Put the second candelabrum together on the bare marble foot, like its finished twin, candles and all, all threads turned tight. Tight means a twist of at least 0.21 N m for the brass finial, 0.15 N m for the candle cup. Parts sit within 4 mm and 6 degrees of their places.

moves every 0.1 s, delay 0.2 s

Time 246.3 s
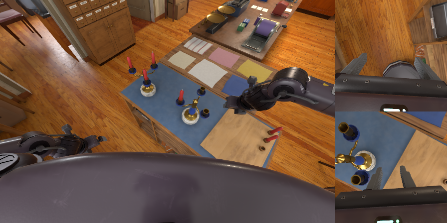C562 R580631329507592539598500481040e628550252 L404657288484595526586500551110e370536236

R560515474499517498500
R558516471499516498500
R557518469500517498500
R557521470501518498500e497501469
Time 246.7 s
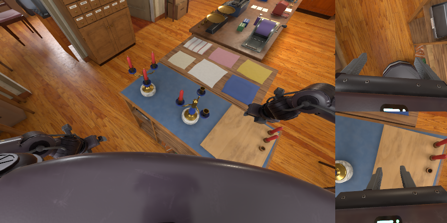C562 R608638319518593533590498456040e631550234 L404657288484595526586500551110e369536236

R556523471502519499500
R553525476503520499500
R549528479503518499500
R540527487503514499500
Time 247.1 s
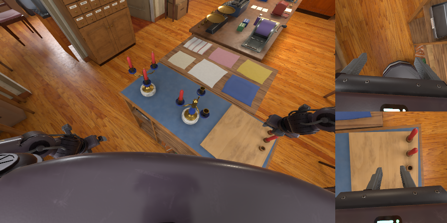C561 R633647306528592528575497434040e629550221 L404656288484595526586500551110e369536237

R529526494503510499500
R516521500
R507515502
R502507501
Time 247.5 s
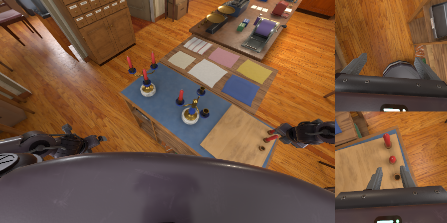C561 R651660300535591524558500418040e630550223 L404656288484595526586501551110e369536237

hold
hold
hold
hold
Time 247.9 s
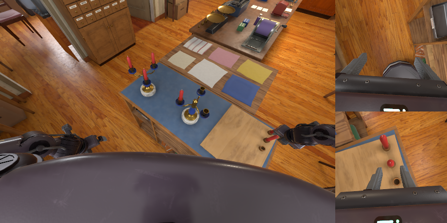C562 R653664301535590524557500418040e630551227 L404656288484595526586501551110e369536236

R499499500
R498499500
R498499500
hold
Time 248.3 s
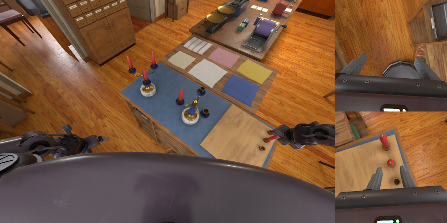C561 R653664301535590525557500418040e630551227 L404656288484595526586501551110e369536236

R499499499
hold
R501503500
R505513502500501500500
R507520504
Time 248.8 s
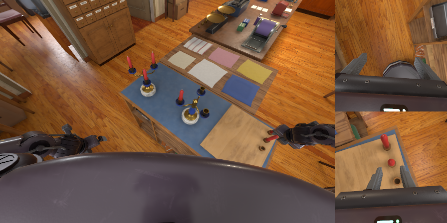C561 R653664301535590525557500418040e630551227 L404656288484595526586501551110e369536236

R508521505
R508519505
R506516503
R504511502500500500477
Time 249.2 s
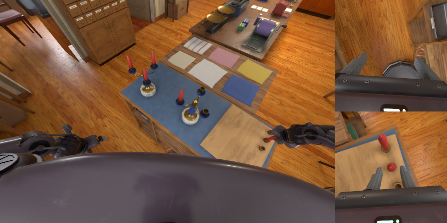C562 R656673303535590524557500418040e630553234 L404656288484595526586501551110e369536236

R502506500
hold
hold
hold
